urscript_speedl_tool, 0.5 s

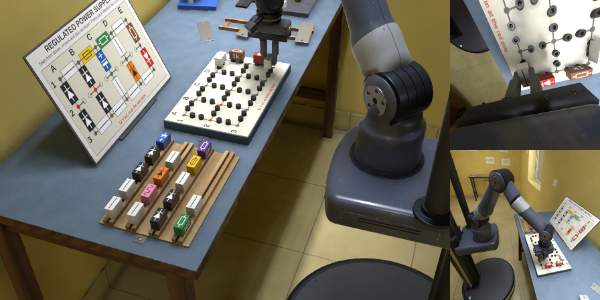R 90 851 1467, 0 100 0, -93 0 36, 19. Base. Camera 909, -3 62 78, 100 4 0

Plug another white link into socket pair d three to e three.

speedl(in_tool([0.000, -0.001, 0.053, 0.00, 0.00, 0.00]), a=5)
rq_move(233)
set_base([0.000, 0.000, 0.000])
